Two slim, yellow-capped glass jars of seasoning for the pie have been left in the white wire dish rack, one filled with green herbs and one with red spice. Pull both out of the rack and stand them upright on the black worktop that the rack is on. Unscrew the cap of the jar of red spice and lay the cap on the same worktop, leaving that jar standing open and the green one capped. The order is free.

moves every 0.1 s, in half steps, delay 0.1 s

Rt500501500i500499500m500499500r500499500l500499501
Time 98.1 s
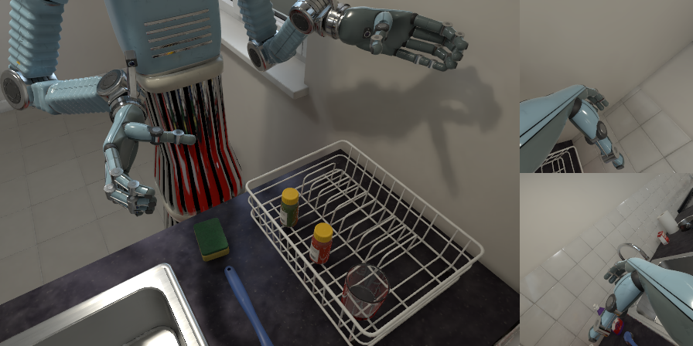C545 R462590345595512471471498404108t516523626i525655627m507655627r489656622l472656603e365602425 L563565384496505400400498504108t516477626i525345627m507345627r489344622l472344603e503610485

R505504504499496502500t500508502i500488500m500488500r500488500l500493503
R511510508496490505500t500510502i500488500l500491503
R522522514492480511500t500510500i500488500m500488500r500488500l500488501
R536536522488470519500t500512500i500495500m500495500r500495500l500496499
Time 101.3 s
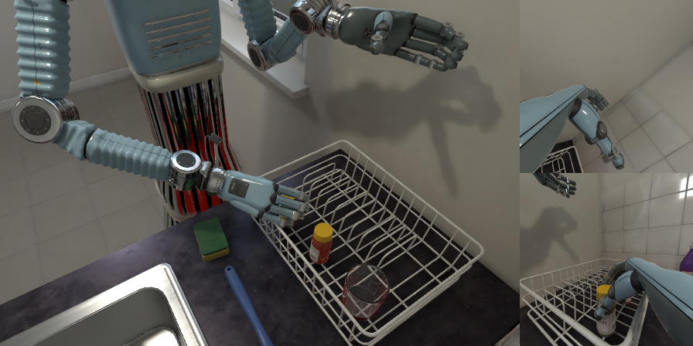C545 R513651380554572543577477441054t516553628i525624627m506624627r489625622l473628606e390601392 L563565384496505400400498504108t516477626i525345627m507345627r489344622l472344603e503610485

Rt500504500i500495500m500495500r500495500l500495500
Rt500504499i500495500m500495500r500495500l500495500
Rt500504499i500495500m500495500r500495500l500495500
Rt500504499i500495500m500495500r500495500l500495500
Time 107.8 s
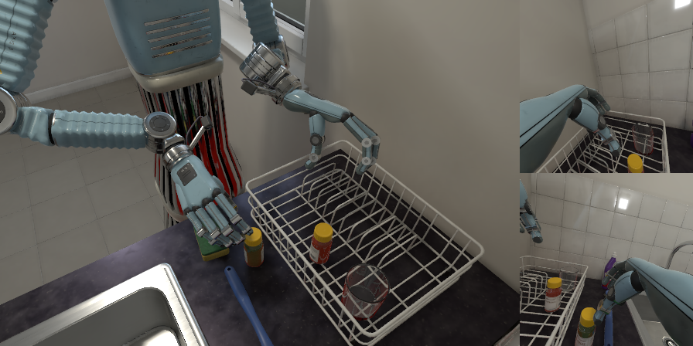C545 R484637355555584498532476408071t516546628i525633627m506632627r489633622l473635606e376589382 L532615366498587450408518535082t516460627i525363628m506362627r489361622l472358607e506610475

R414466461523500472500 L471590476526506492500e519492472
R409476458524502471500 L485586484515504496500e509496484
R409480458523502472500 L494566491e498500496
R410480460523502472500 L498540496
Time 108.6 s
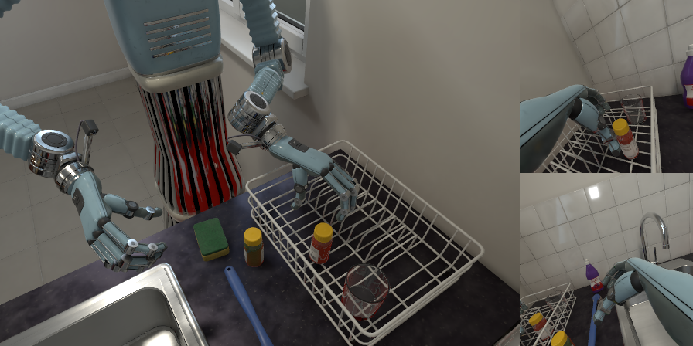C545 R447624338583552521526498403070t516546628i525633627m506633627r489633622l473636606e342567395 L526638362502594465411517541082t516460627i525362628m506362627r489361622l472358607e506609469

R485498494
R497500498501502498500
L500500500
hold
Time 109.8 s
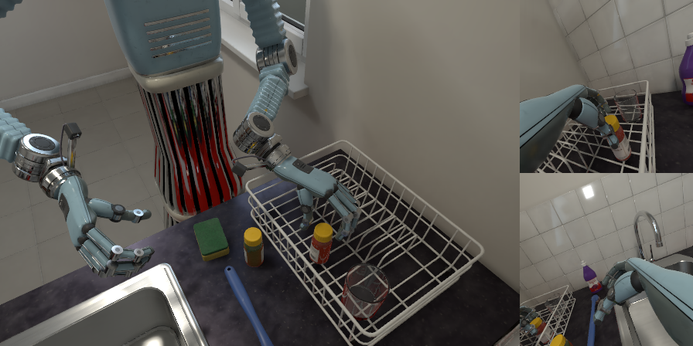C545 R445624337584550521525500403070t516546628i525633627m506633627r489633622l473636606e341569398 L528648355502594465411517541060t517449628i525373627m506372627r489371622l472368606e509607462

Lt500495500i500505500m500505500r500505500l500505500
Lt500495500i500505500m500505500r500505500l500505500
Lt500496500i500505500m500505500r500505500l500505500
Lt500496499i500505500m500505500r500505500l500505500
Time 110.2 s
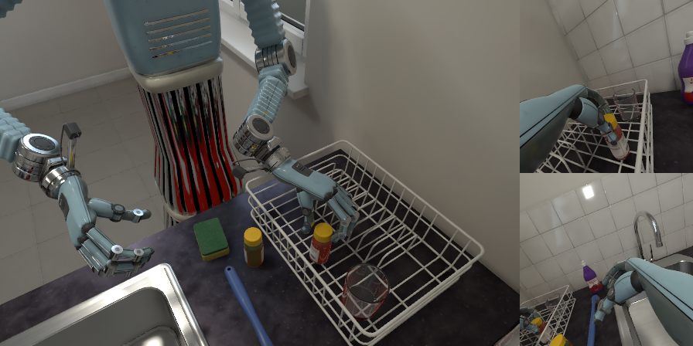C545 R445624337584550521525500403070t516546628i525633627m506633627r489633622l473636606e341569398 L528648355502594465411517541048t517443628i525379627m506379627r489378622l472375606e508607462

L499500502t500497499i500505500m500505500r500505500l500505500
Lt500496499i500505500m500505500r500505500l500505500
Lt499500500i500499500m500505500r500505500l500505500
Lt499498500i500501500m500501500r500505500l500505500
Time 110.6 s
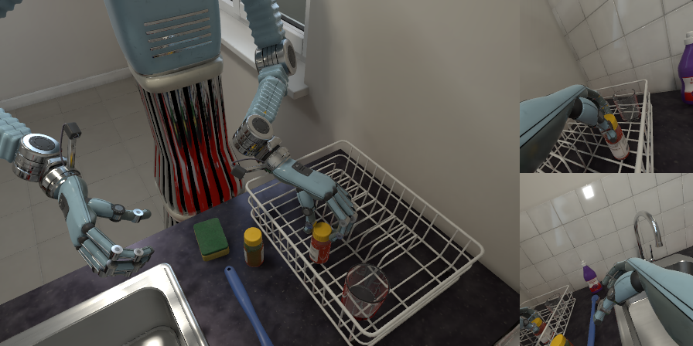C545 R445624337584550521525500403070t516546628i525633627m506633627r489633622l473636606e341569398 L528648355502594465411517541038t517438627i525384628m506384627r489384622l472381606e508607462

Lt500493499i499505499m500501499
Lt501489499i499508499m500502499
Lt501493499i500506499
Lt500493499i500507499m500504499
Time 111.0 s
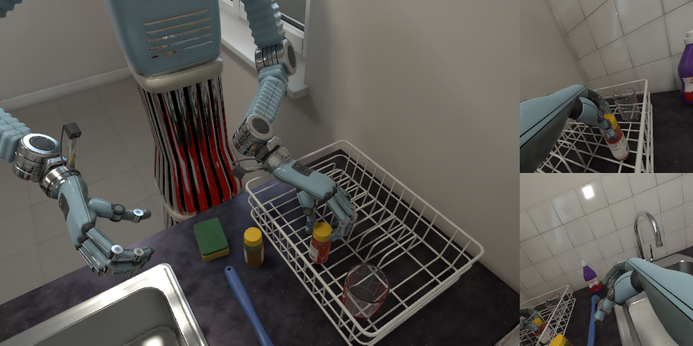C545 R445624337584550521525500403070t516546628i525633627m506633627r489633622l473636606e341569398 L528648355502594465411517541035t516435627i525384627m506384627r489388622l472385606e508607462

hold
Lt500491499i499510499m500506499r500502500l500503500
Lt501491499
Rr500499500l500499500 L500496500m500507499
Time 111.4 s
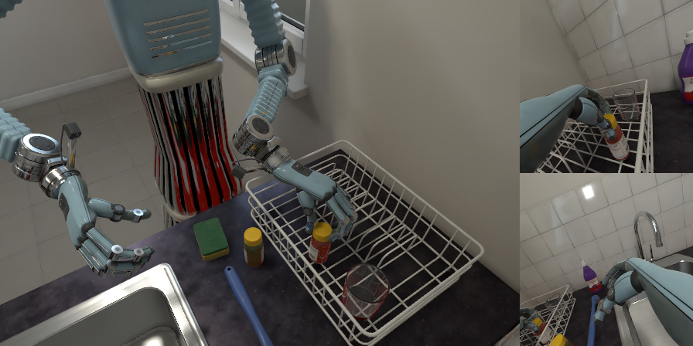C545 R445624337584550521525500403070t516546628i525633627m506633627r489633622l473636606e341569398 L528648355502594465411517541034t516434627i525384627m506384627r489389622l472387606e508607462

Rt500503500i500498500m500499500 L500484500t501491499
Rt500501500i500499500 L502466501
Ri500499500 L502438501i499510499
L500412500t501490498i499511498e518492493
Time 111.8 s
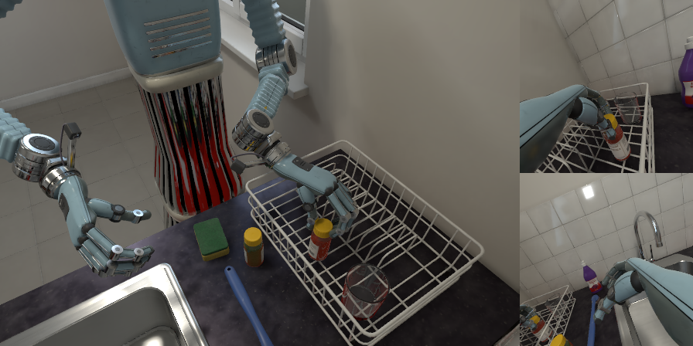C545 R445624337584550521525500403068t516547628i525631627m506632627r489633622l473635606e341569398 L528643355502594465411517541033t516434627i525384628m506384627r489390622l472388606e509607462

L500398497500502500500t501488498i498512498m500507499
L498396493501506498500
L486408479501522498500t501489498
R500498500 L475424464500540500500i499512498e550476487
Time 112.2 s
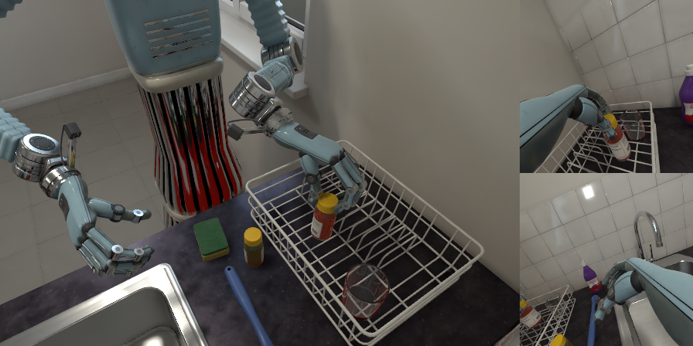C545 R445624337584550521525500403068t516547628i525631627m506632627r489633622l473635606e341569398 L527620353499594465414517548033t516433627i525384628m506384628r489390622l472388606e514604459

R506490495500500497500 L469446455500552500500
R518478486500500493500 L467464451500556500500
R531462471498498489500 L467472448499556502500
R541448458498498483500 L467474448499556502500
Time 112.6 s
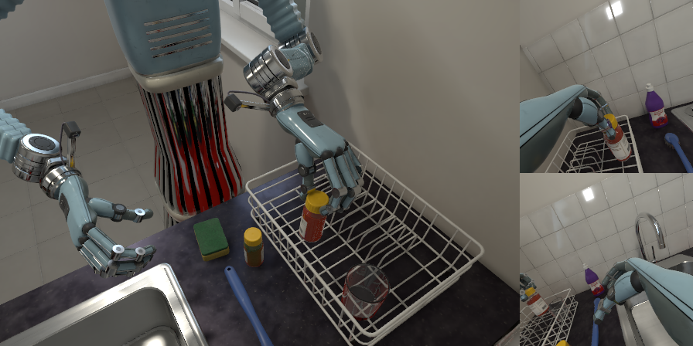C545 R448620335586547521525499403068t516547628i525631627m506632627r489633622l473635606e342569398 L520611344488594468436517575033t516433627i525384628m506384628r489390622l472388606e523599457

R547438453499498482500 L467474448499556502500e562444477
R551434451497498480500 L465474449499556502500e563434469
R553432449497500480500 L465474449499556502500
R553434449497500480500 L465472449499556502500
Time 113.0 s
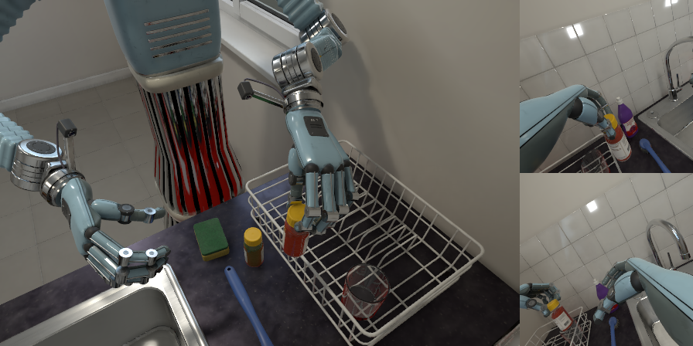C545 R459606324591535523526494404068t516547628i525631627m506632627r489633622l473635606e348575393 L511607333476594477474517595033t516433627i525384628m506384628r489390622l472388606e536587451

R554436451497498480500 L467472448499554502500
R556446452497498480500 L471474449499552502500e516418435
R561478461498500483500 L474472451499550502500e485446429
R568518476498502486500 L474472451499546502500
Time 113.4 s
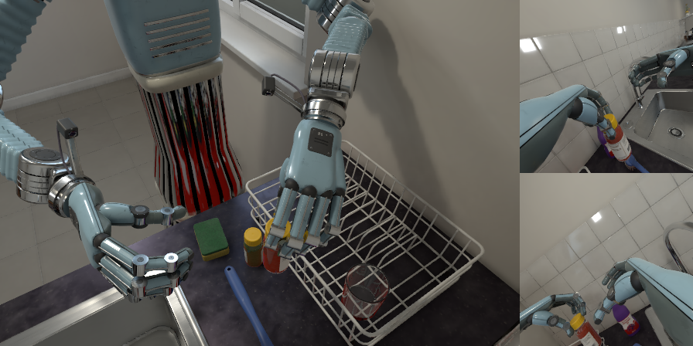C545 R474593313595520524527487404068t516547628i525631627m506632627r489633622l473635606e366588388 L502601321467594491519516597033t516433627i525384628m506384628r489390622l472388606e542566434

R564546495 L476478462499536502500
R556560509 L482484477497524500500
R552548514 L492492491497512500500
R552532517 L498496499
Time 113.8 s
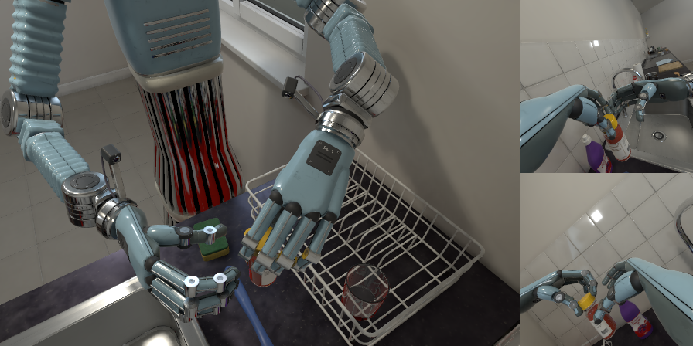C545 R487603313596517523526486404068t516547628i525631627m506632627r489633622l473635606e385601395 L498597315465594497538517591033t516433627i525384628m506384628r489390622l472388606e534563424

R548522516
R542520511
R531514508500500500500
R520510507
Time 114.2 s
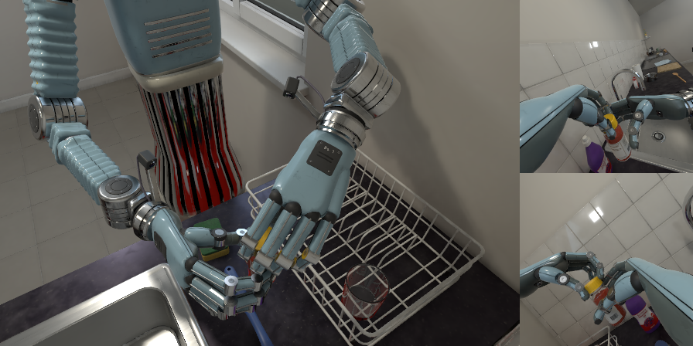C545 R496607315596517523526486404068t516547628i525631627m506632627r489633622l473635606e392603396 L498597315465594497538517591033t516433627i525384628m506384628r489390622l472388606e534563424

R508504503
hold
hold
Lt502489499m500507498
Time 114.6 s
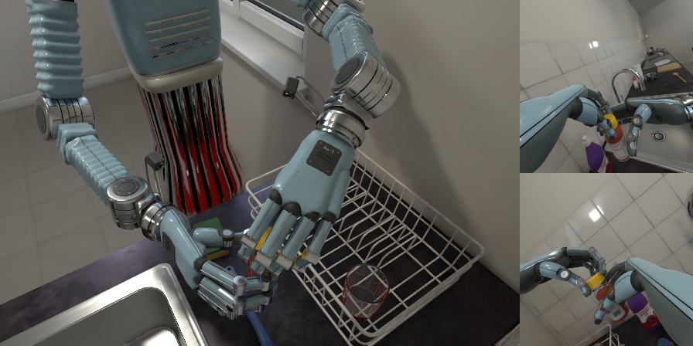C545 R498608315596517523526486404068t516547628i525631627m506632627r489633622l473635606e395604397 L498597315465594497538517591033t516433627i525384628m506384628r489390622l472388606e534563424

hold
R503498500t500505500i500495500m500495500r500495500l500496500 Lt502483497i498516497m500509497
R511498496 Lt502476495i498520496m500511497
R513498492t500505500i500495500m500495500r500495500l500496500 Lt502476494m500512497
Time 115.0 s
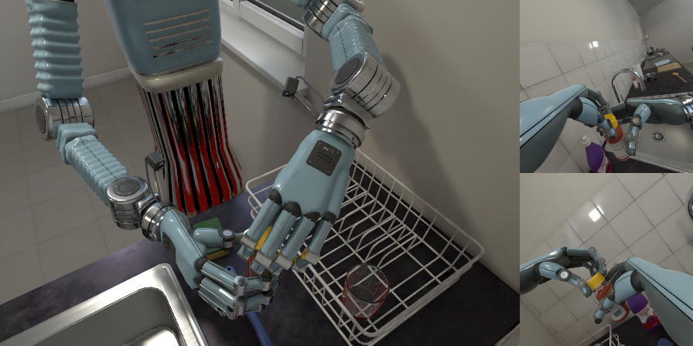C545 R498608315596517523526486404063t516549628i525628627m506629627r489630622l473632606e395604397 L498597315465594497538517591032t517433627i525385628m506385627r489390622l472388606e534563424

R508498496t500505500i500495500m500495500r500495500l500496500 Lt502475493i498523495m500514497r500503500l500502500
Rt500499500i500495500m500495500r500495500l500496500
Rt500499500i500495500m500495500r500495500l500496500
Rt500499500i500495500m500495500r500495500l499496500
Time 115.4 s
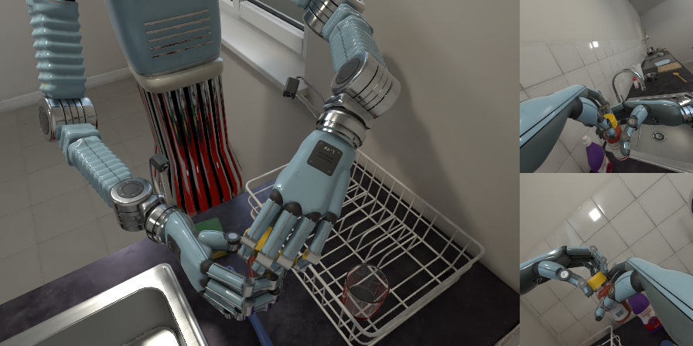C545 R500608314596517523526486404055t516551628i525622627m506623627r489623622l473627606e397604396 L499597315465594496538518591031t516432627i526385628m506384627r489393622l472390606e534563424

Ri500495500m500495500r500495500l499496500
Ri500495500m501495500r500495500l500495500
Ri500495500m501495500r500495500l500495500
Ri500495500m500495500r500495500l500495500
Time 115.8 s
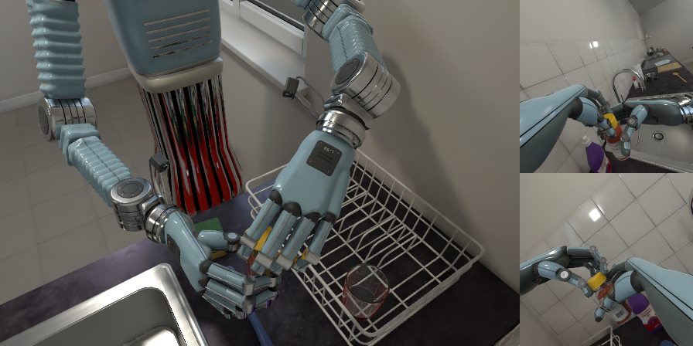C545 R500608314596517523526486404048t516551628i525615627m507616627r489616622l472620606e397604396 L499597315465594496538518591031t516432627i526385628m506384627r489393622l472390606e534563424

Ri500495500m500495500r500495500l500495500
Ri500499500m500495500r500495500l500495500
Ri500501500m500495500r500495500l500495500
Rt500508500i499495499m500499499r500496500l500494500
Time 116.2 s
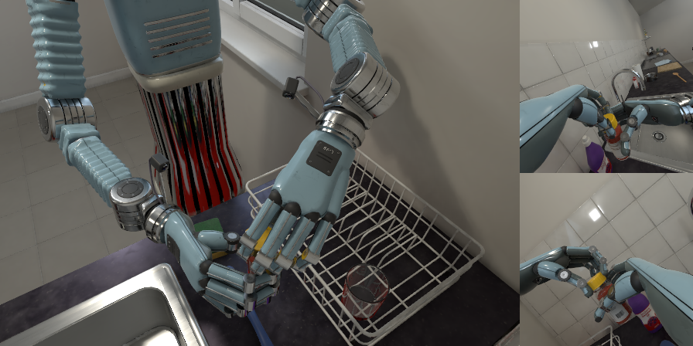C545 R499608314596517523525486404045t516550628i525613627m507611627r489611622l472615606e397604396 L498597315465594496538517591031t516432627i526385628m506384627r489393622l472390606e534563424

Rt500519500i499488498m500496499l500496500
Rt501528498i498483497m500493498r500496499
R500500500500504500500t501526497i499483496m499491498r500495499 L499500502500494500500
R500500500500516500500t501524496i498482496m499490498l500498500 L499500502501480498500
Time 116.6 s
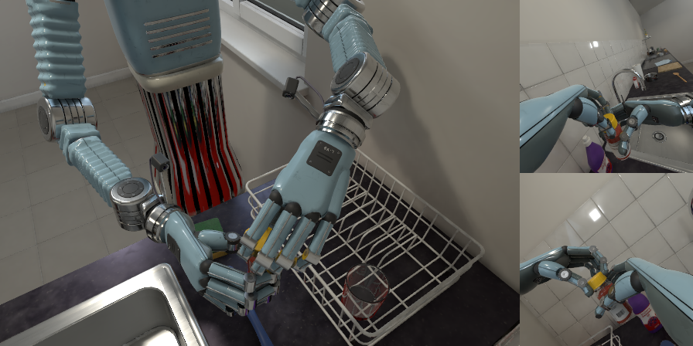C545 R500608314596517522524486404036t516559629i525611627m507611627r489611623l472610606e397604396 L499597315465594496536517592031t517432627i526385628m506384627r489393622l472390606e535563424

R502496504500526500500m499489497e455472459 L498500503503468500500
R500496507500532500500t501521496i498481495 L495500506502460501500t505476494m500515496
R496500505500536500500m500488496 L492502504500456500500
R499502504500540500500 L493504502500452500500
